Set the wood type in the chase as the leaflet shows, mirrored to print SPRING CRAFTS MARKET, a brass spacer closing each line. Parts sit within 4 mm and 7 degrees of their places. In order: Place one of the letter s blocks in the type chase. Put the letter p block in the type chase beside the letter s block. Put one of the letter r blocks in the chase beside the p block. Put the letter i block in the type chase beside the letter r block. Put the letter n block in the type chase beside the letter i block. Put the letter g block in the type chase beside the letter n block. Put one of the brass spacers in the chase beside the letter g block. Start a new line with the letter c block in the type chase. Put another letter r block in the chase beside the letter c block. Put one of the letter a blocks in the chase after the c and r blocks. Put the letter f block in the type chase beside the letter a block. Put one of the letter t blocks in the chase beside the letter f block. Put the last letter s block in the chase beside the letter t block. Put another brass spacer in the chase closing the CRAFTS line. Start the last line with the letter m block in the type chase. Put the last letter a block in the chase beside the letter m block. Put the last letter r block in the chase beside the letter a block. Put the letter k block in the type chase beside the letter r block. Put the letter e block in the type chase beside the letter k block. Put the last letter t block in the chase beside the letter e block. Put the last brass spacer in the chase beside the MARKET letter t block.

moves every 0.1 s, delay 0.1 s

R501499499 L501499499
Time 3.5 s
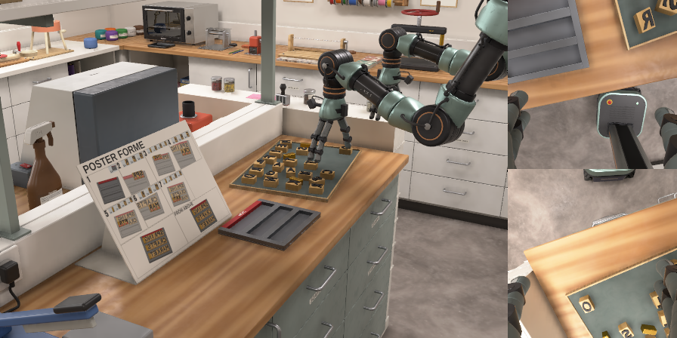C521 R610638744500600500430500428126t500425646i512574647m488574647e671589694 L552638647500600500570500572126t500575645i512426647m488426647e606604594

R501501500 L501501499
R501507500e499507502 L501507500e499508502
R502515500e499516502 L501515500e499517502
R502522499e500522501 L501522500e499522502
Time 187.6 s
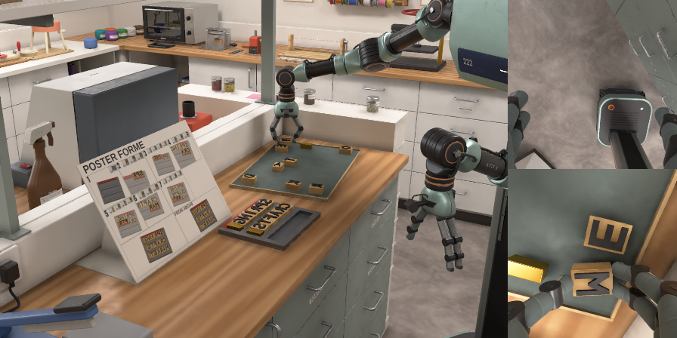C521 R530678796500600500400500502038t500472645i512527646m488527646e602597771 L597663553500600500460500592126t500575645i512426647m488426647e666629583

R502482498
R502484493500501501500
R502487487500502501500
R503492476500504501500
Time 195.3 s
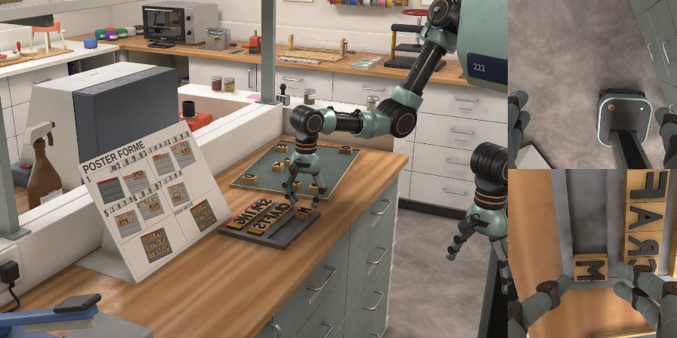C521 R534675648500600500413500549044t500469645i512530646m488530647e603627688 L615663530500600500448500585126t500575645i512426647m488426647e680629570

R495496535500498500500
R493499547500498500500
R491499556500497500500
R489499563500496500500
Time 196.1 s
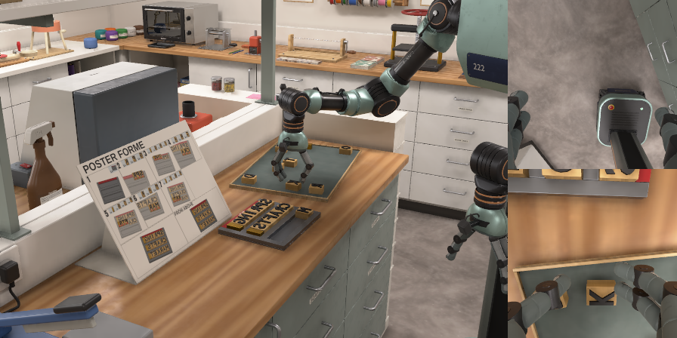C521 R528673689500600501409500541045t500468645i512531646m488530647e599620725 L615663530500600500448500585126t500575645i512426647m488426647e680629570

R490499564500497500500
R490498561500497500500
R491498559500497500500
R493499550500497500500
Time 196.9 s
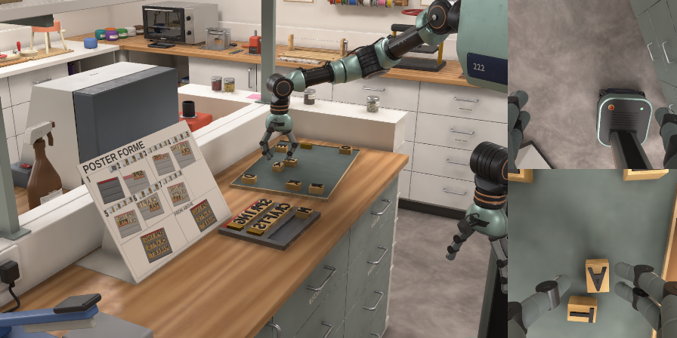C521 R520673734501600500405501533045t500468645i512531646m488531647e596598751 L615663531500600500448500585126t500575645i512426647m488426647e680629570

hold
hold
R502498499
Rt500504500i500496500m500496500
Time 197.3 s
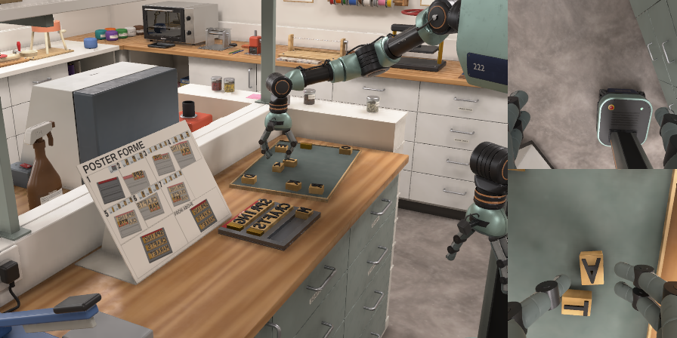C521 R520673736501600500405500533045t500468645i512531646m488531647e596597751 L615663530500600500448500585126t500575645i512426647m488426647e680629570

R502500500t500503500i500499500m500498500
R503503501500499501500t500506499i500496500m500495500
R503506501t500501500i500499500m500499500
R502509500t500504499i500497499m500496499
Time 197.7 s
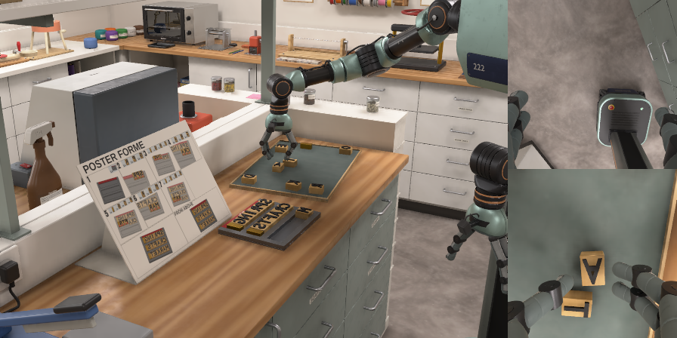C521 R520674736500600500405500532040t500472645i512529646m488528647e597598751 L615663530500600500448500585126t500575645i512426647m488426647e680629570

R501512499t500499500i500499500m500499500
R501515499
R501513500i500500501m500501501
R502510500
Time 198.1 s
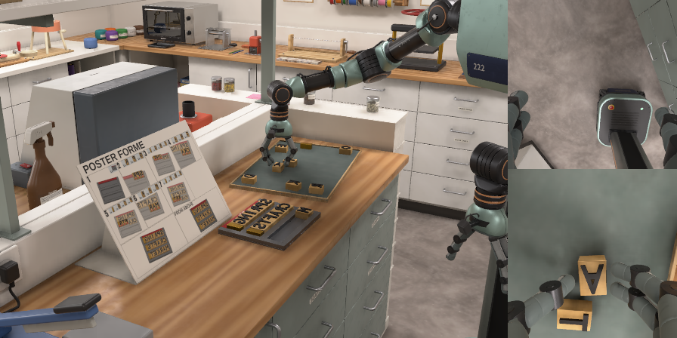C521 R520680736500600500405500532037t500473645i512527646m488526646e597601749 L615663530500600500448500585126t500575645i512426647m488426647e680629570

R502504500
hold
hold
hold
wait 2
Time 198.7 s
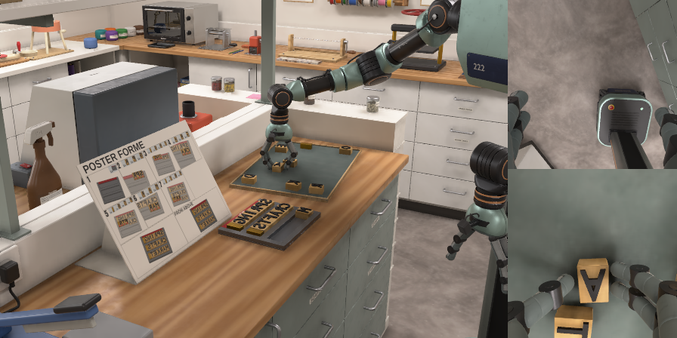C521 R520682736500600500405500532038t500472645i512527647m488527647e597603747 L615663530500600500448500585126t500575645i512426647m488426647e680629570

R502498499
hold
R501498499
hold
hold
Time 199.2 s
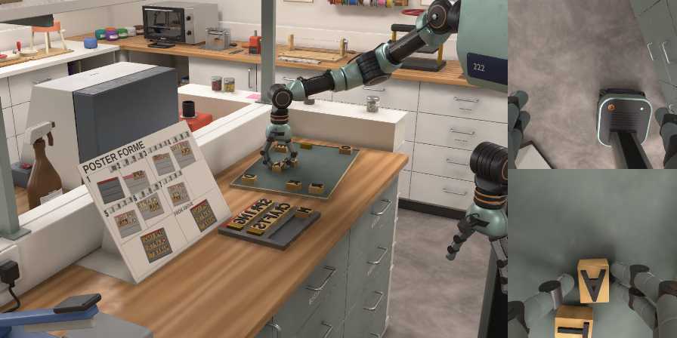C521 R520682736500600500405500532038t500472645i512527647m488527647e597603747 L615663530500600500448500585126t500575645i512426647m488426647e680629570

R502499500t500504501i500495500m500494500
R502500500
Ri500495500m500494500
Rt500505500i500495500m500494500
Rt500506500i500495500m500494500
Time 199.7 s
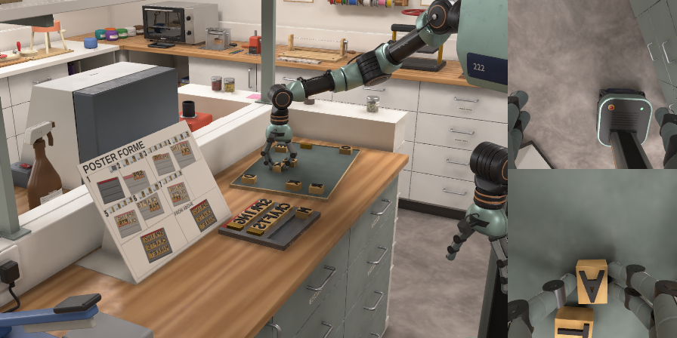C521 R520682736500600500405500532030t500476646i512523647m488522647e597603747 L615663530500600500448500585126t500575645i512426647m488426647e680629570

Rt500501500i500498500m500499500
R501496500t500504498i500497499m500496498
R501494500t500508497i500494498m500493497
R502489500t500512496i500493497m500491497
R502484499
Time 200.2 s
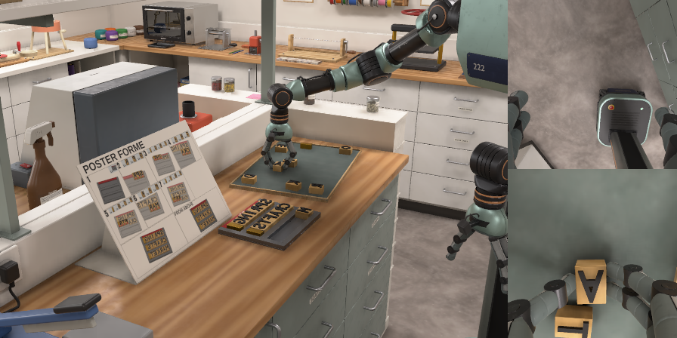C521 R520681736500600500405500532027t500477646i512521647m488520647e597603747 L615663530500600500448500585126t500575645i512426647m488426647e680629570

R502482499i500493498
R502482499
R502484494500498500500
R503487486501494500500
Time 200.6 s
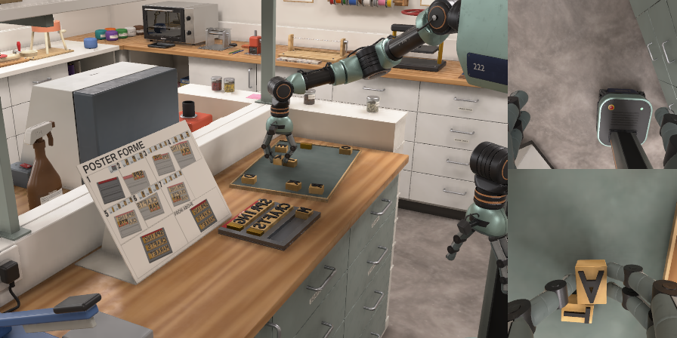C521 R521675736500600500405500532026t500478646i512521646m488520647e597598751 L615663530500600500448500585126t500575645i512426647m488426647e680629570

R505493475501489500500
R506497464501485500500
R508499452502480500500
R510499441502475500500
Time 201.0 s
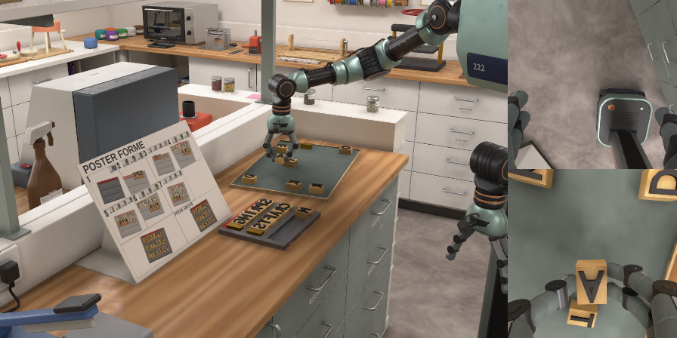C521 R522672726500600501402499518026t500478646i512521647m488520647e597601749 L615663531500600500448500585126t500575645i512426647m488426647e680629570

R511499435502472500500
R510499434503471500500
R511500432503471500500
R511500434502471501500
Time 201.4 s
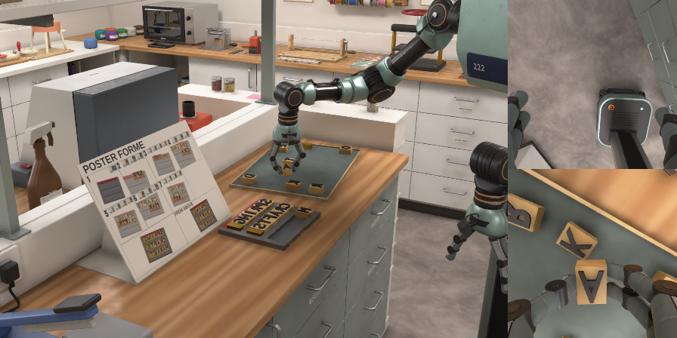C521 R525672700498600505402500478026t500478646i512521647m488520647e598616732 L615663530500600500448500585126t500575645i512426647m488426647e680629570

R511500433502470501500
R511499436503472501500
R511499435502472501500
R510499440502473502500
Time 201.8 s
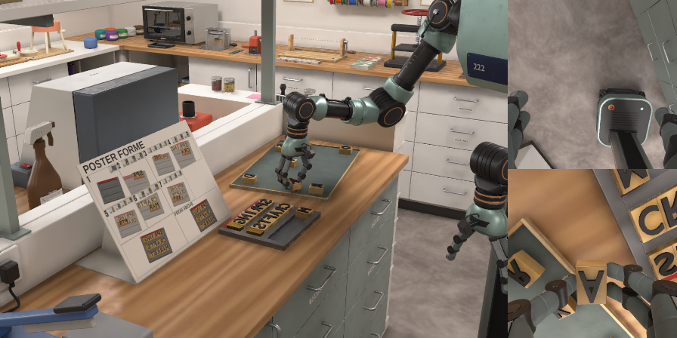C521 R529673672495600507420500440026t500478646i512521647m488520647e601626706 L615663530500600500448500585126t500575645i512426647m488426647e680629570

R509500449501477502500
R508500459501482502500
R505500472500487501500
R503499482500492501500
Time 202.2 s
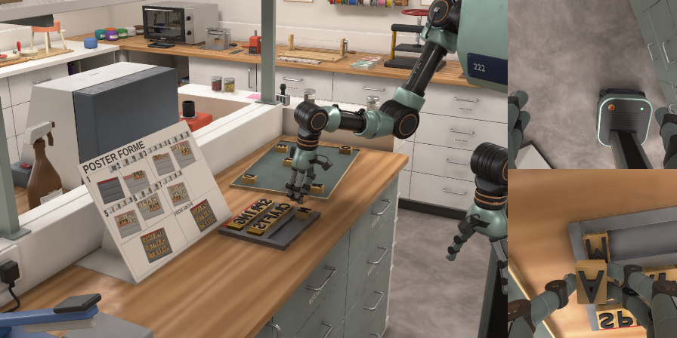C521 R532673651491599507442500418026t500478646i512521647m488520647e606628686 L615663530500600500448500585126t500575645i512426647m488426647e680629570

R502499493500496501500
hold
hold
hold
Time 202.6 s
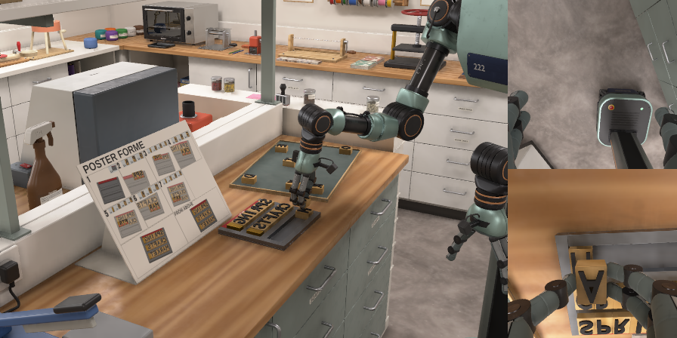C521 R533673644489599506452500413026t500478646i512521647m488520647e607628681 L615663530500600500448500585126t500575645i512426647m488426647e680629570

hold
R500500501
hold
hold
R501499501
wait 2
R501499501 B504502500
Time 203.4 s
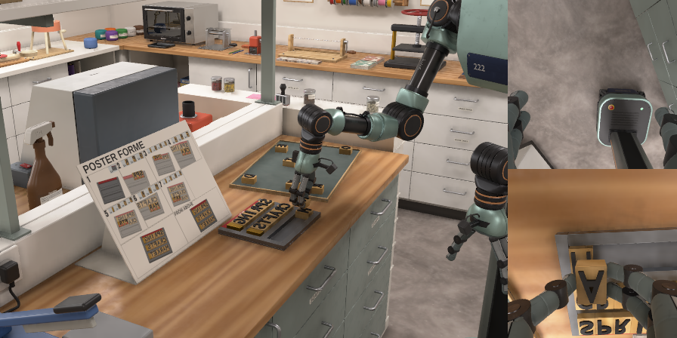C521 R533673644489599506451500413026t500478646i512521647m488520647e607628682 L615663530500600500448500585126t500575645i512426647m488426647e680629570

B513508500
B522513500
B524514500
B516510500
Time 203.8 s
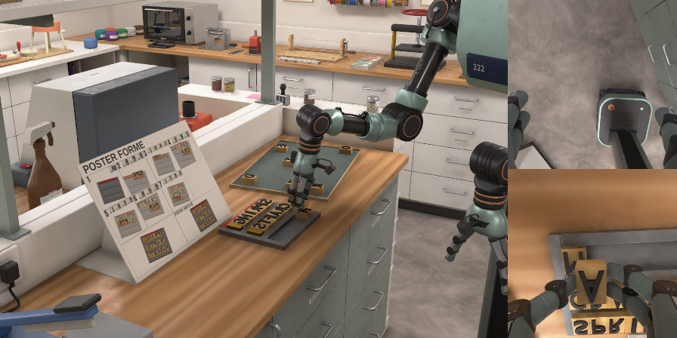C521 R531673641488599506451499413026t500478646i512521647m488520647e604628677 L613662527500600500448500585126t500575645i512426647m488426647e677629565

hold
hold
R506496509499500500500
hold
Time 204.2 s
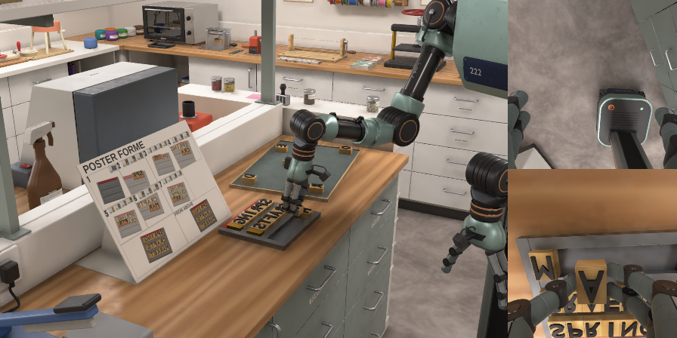C521 R527674633489599507451501413026t500478646i512521647m488520647e602628673 L610664519500600501448499585126t500575645i512426647m488426647e676629560

hold
hold
hold
R501498501
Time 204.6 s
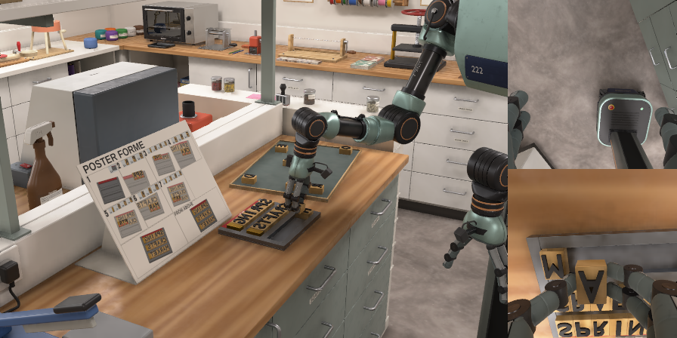C521 R528673636489599506451500413026t500478646i512521647m488520647e602628673 L611663521500600500448500585126t500575645i512426647m488426647e675629561

hold
hold
R501501499500499499500
R500505497499498499500
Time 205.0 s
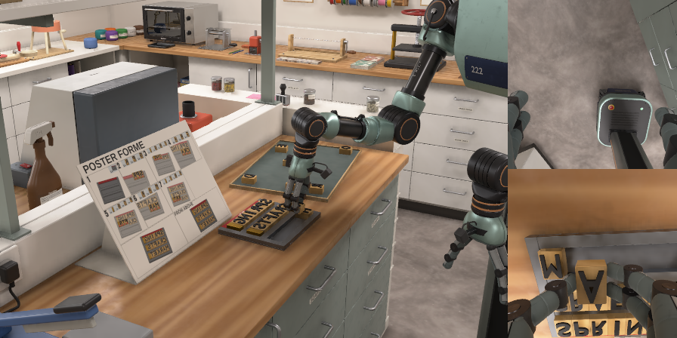C521 R528673636489599506451500413026t500478646i512521647m488520647e602628673 L611663522500600500448500585126t500575645i512426647m488426647e676629561

R500509498499498499500
R501513500
R501514501
R502512501
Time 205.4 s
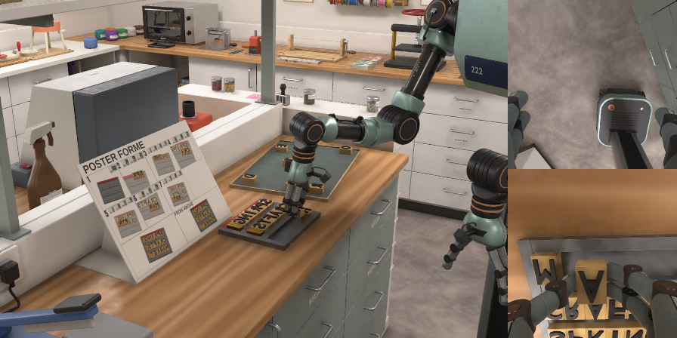C521 R528677635491599505453500412026t500478646i512521647m488520647e602628673 L611663521500600500448500585126t500575645i512426647m488426647e675629561

R503507500
R503504499
R501503500498500496500
R499504502495500491500
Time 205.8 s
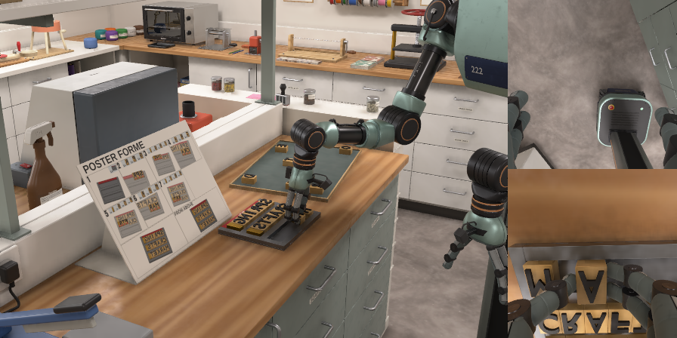C521 R529681635491599505453500412026t500478646i512521647m488520647e603628673 L611663521500600500448500585126t500575645i512426647m488426647e675629561

R499504503495500492500
R499503503497500495500
hold
R501499500
